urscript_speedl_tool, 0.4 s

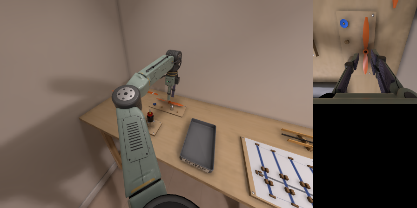R 93 385 596, 0 100 -1, 44 1 90, 32. Base. Head 18 37. Camera 463, 0 61 79, 100 0 0

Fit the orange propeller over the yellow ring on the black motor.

speedl(in_tool([-0.001, 0.003, 0.013, 0.00, 0.00, 0.00]), a=5)
rq_move(187)
set_base([0.000, 0.000, 0.000])
set_head([0.00, 0.00])
